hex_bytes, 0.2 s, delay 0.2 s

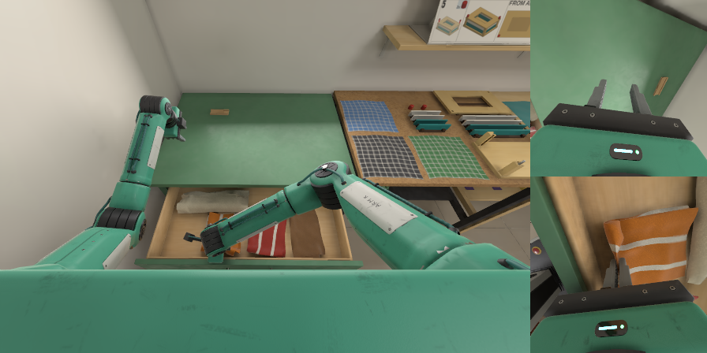R -176 801 218, -14 98 15, 1 -15 99, 4. L -344 594 632, 1 91 42, 1 -42 91, 45. Base. Head 0 55. Camera 1503, 0 82 57, 100 0 0

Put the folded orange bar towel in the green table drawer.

7FC7F380F800800800C7980080080080080080097A800800800800800
